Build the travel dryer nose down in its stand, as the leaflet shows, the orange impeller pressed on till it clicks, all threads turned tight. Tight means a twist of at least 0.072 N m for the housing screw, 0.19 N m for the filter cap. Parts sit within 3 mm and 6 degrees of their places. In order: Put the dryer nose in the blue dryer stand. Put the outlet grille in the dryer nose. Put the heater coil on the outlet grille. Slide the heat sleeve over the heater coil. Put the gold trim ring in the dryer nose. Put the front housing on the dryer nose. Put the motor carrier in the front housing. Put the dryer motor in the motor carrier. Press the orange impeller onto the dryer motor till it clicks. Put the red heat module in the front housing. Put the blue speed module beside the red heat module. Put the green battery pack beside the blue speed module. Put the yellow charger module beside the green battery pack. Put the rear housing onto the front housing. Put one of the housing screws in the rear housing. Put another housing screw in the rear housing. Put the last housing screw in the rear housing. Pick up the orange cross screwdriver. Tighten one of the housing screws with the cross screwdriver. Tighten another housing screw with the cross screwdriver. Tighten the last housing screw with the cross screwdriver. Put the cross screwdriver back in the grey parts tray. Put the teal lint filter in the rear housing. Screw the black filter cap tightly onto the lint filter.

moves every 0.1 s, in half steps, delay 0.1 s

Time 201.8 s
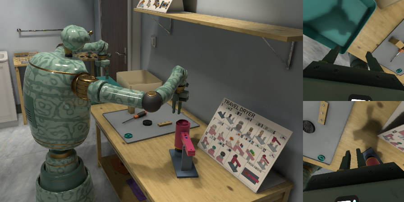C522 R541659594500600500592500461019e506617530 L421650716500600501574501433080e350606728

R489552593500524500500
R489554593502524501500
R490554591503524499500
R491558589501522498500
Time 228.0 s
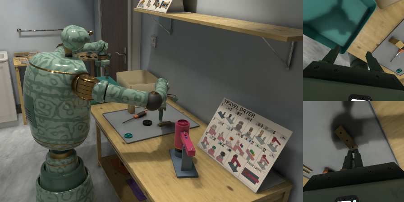C522 R522688631499600500506500400008e508628561 L421650716500600501574501433080e350606728

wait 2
R501494494501506498500
R507490488501514498500
R512492479500522500500
R515498474499528502500
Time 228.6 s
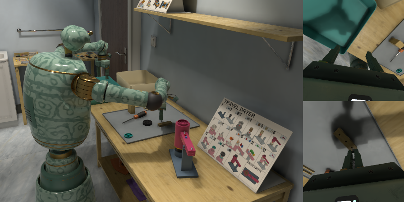C522 R523687629500600500497500400008e508627558 L421650716500600501574501433080e350606728

R518500471500532500500
R518502471500534500500
R518502471500534500500
R517504473500530500500
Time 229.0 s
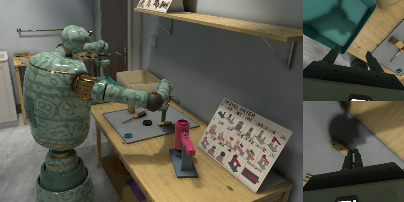C522 R527687623500600500474500404008e508626554 L421650716500600501574501433080e350606728

R513504477501524498500
R509504484500516500500
R505500491500508500500
hold
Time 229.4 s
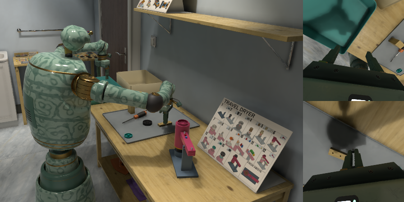C522 R529688620500600500461500408008e508626551 L421650716500600501574501433080e350606728

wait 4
R497500501
hold
hold
hold
